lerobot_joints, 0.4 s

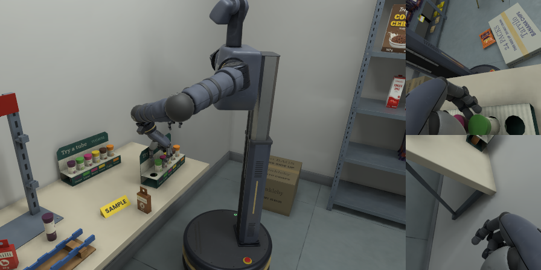R joints -39 53 6 127 52 -44 -12, 321 -300 843, 0 0 -100, 83 56 0, 34, tips 15 13 124, 15 80 125, 7 43 75, -10 40 66, -21 39 59. L joints 78 50 -103 107 -79 84 54, 378 228 898, 16 -4 -99, 99 2 15, 34, tips 15 -19 124, 24 -69 126, 6 -68 126, -10 -43 56, -22 -42 51. Torso joints 767. Base. Camera 285 1366 1502, -7 -92 -39, -100 7 4
{"right_j1.pos": -38.6, "right_j2.pos": 53.2, "right_j3.pos": 6.4, "right_j4.pos": 126.9, "right_j5.pos": 52.0, "right_j6.pos": -44.4, "right_j7.pos": -12.4, "right_grip.pos": 35, "right_thumb_x.pos": 15.5, "right_thumb_y.pos": 13.0, "right_thumb_z.pos": 124.4, "right_index_x.pos": 15.3, "right_index_y.pos": 80.3, "right_index_z.pos": 124.9, "right_middle_x.pos": 6.5, "right_middle_y.pos": 43.2, "right_middle_z.pos": 74.5, "right_ring_x.pos": -9.6, "right_ring_y.pos": 39.8, "right_ring_z.pos": 65.8, "right_little_x.pos": -21.4, "right_little_y.pos": 39.2, "right_little_z.pos": 59.4, "left_j1.pos": 77.8, "left_j2.pos": 50.3, "left_j3.pos": -103.4, "left_j4.pos": 107.0, "left_j5.pos": -79.2, "left_j6.pos": 83.9, "left_j7.pos": 54.3, "left_grip.pos": 36, "left_thumb_x.pos": 15.4, "left_thumb_y.pos": -19.4, "left_thumb_z.pos": 124.5, "left_index_x.pos": 23.7, "left_index_y.pos": -68.8, "left_index_z.pos": 126.0, "left_middle_x.pos": 5.8, "left_middle_y.pos": -68.3, "left_middle_z.pos": 125.5, "left_ring_x.pos": -10.1, "left_ring_y.pos": -42.5, "left_ring_z.pos": 55.9, "left_little_x.pos": -21.8, "left_little_y.pos": -41.9, "left_little_z.pos": 51.2, "t1.pos": 766.7, "forward.pos": 0.0, "left.pos": 0.0, "turn_left.pos": 0.0}

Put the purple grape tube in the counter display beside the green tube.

{"right_j1.pos": -38.6, "right_j2.pos": 53.2, "right_j3.pos": 6.3, "right_j4.pos": 126.8, "right_j5.pos": 52.0, "right_j6.pos": -44.4, "right_j7.pos": -12.4, "right_grip.pos": 35, "right_thumb_x.pos": 15.6, "right_thumb_y.pos": 13.0, "right_thumb_z.pos": 124.4, "right_index_x.pos": 15.3, "right_index_y.pos": 80.3, "right_index_z.pos": 124.9, "right_middle_x.pos": 6.6, "right_middle_y.pos": 43.2, "right_middle_z.pos": 73.8, "right_ring_x.pos": -9.7, "right_ring_y.pos": 39.9, "right_ring_z.pos": 65.4, "right_little_x.pos": -21.1, "right_little_y.pos": 39.3, "right_little_z.pos": 59.1, "left_j1.pos": 82.3, "left_j2.pos": 53.6, "left_j3.pos": -101.6, "left_j4.pos": 110.5, "left_j5.pos": -76.4, "left_j6.pos": 91.0, "left_j7.pos": 50.3, "left_grip.pos": 63, "left_thumb_x.pos": 15.4, "left_thumb_y.pos": -8.5, "left_thumb_z.pos": 124.5, "left_index_x.pos": 23.7, "left_index_y.pos": -84.8, "left_index_z.pos": 125.9, "left_middle_x.pos": 5.8, "left_middle_y.pos": -84.4, "left_middle_z.pos": 125.5, "left_ring_x.pos": -10.0, "left_ring_y.pos": -40.1, "left_ring_z.pos": 61.9, "left_little_x.pos": -21.5, "left_little_y.pos": -39.5, "left_little_z.pos": 56.6, "t1.pos": 766.8, "forward.pos": 0.1, "left.pos": 0.0, "turn_left.pos": 0.0}
